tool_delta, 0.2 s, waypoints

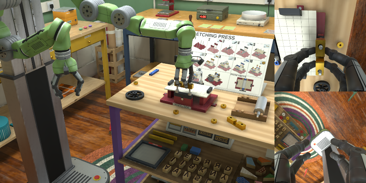R -297 519 1092, 0 100 0, -95 0 -31, 48, tips 18 -32 146, 18 32 147, -18 32 146, -18 -32 147. L 198 594 1302, 0 100 0, -52 0 -85, 13, tips 19 14 146, 18 -15 146, -18 -15 146, -18 14 146. Base. Camera 715, -2 43 90, 100 4 0

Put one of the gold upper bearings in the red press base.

R500500500500500500501t500499500i500500500m500500500r500500500 L500501502499501500487t500468481i499546468m499545468r499456468 B500500500
